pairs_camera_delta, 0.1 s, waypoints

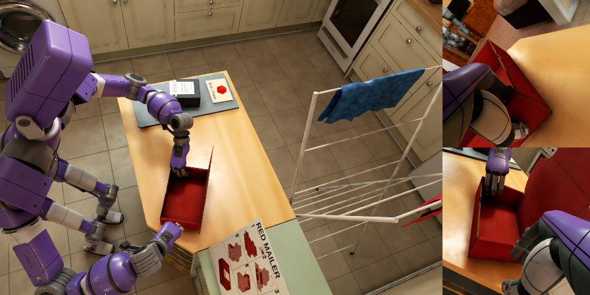R -189 310 1038, -13 43 89, 53 -73 43, 31, tips 15 24 124, 21 70 125, 4 70 125, -12 71 122. L -169 98 1262, 11 59 80, 23 -80 56, 4, tips 16 -35 124, 24 -54 126, 4 -53 125, -12 -52 121. Base. Camera 1986, 11 -50 -86

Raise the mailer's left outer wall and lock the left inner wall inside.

R: position x=+0 y=-1 z=+0 rotation rx=+0.3 ry=+0.0 rz=+0.0 grip=+1 thumb thumb_x=+0 thumb_y=+0 thumb_z=+0 index index_x=+0 index_y=+0 index_z=+0 middle middle_x=+0 middle_y=+1 middle_z=-1 ring ring_x=+0 ring_y=+1 ring_z=+0 | L: position x=-1 y=+0 z=+0 rotation rx=+0.0 ry=-0.4 rz=-0.5 grip=+4 thumb thumb_x=-2 thumb_y=+10 thumb_z=+2 index index_x=-1 index_y=-19 index_z=+1 middle middle_x=-1 middle_y=-19 middle_z=+2 ring ring_x=-2 ring_y=-10 ring_z=+2 | base forward=+0 left=+0 turn_left=+0.0
